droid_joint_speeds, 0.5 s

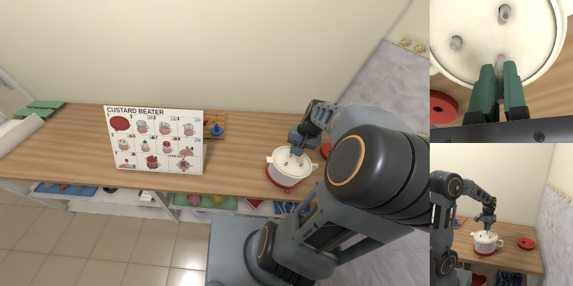R joints 20 4 115 0 61 0, 408 -123 156, 0 0 -100, 34 94 0, 9. Torso joints 463. Base. Camera 17 173 627, 65 5 -76, 8 -100 0

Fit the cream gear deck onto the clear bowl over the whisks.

[0.00, 0.00, 0.00, 0.00, 0.00, 0.00, 0.74, 0.000, 0.000, 0.000, 0.000]
